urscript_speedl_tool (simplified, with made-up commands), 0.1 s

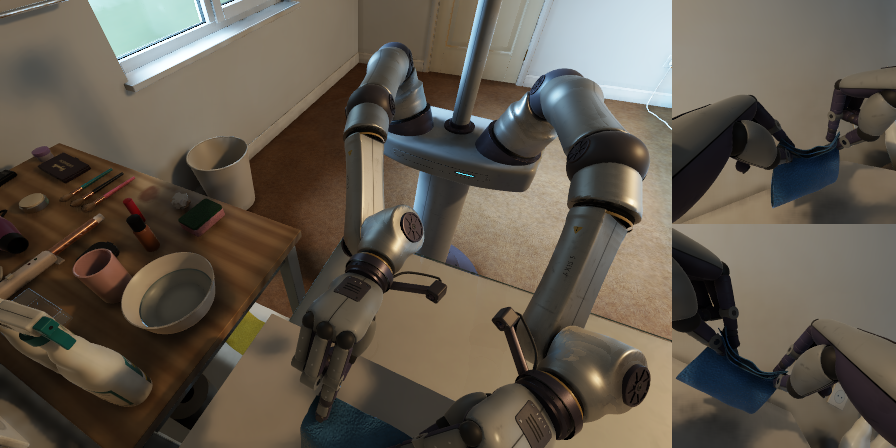R -37 405 108, -37 59 -72, -33 -81 -49, 0, tips 14 39 137, 23 54 138, 6 32 81, -11 28 71. L 44 406 55, -85 49 -17, 35 79 50, 0, tips 12 -43 138, 23 -55 138, 5 -33 81, -11 -28 70. Camera 1358, -3 73 69, 100 5 0

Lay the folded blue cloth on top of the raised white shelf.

right: speedl(in_tool([-0.004, -0.105, -0.005, -0.01, -0.03, 0.05]), a=5)
right: rq_move(255)
right: set_thumb([0.000, 0.000, 0.000])
right: set_index([0.000, 0.000, 0.000])
right: set_middle([0.000, 0.000, 0.000])
right: set_ring([0.000, 0.000, 0.000])
left: speedl(in_tool([0.003, 0.106, 0.002, -0.09, 0.03, -0.05]), a=5)
left: rq_move(255)
left: set_thumb([0.000, 0.000, 0.000])
left: set_index([0.000, 0.000, 0.000])
left: set_middle([0.000, 0.000, 0.000])
left: set_ring([0.000, 0.000, 0.000])
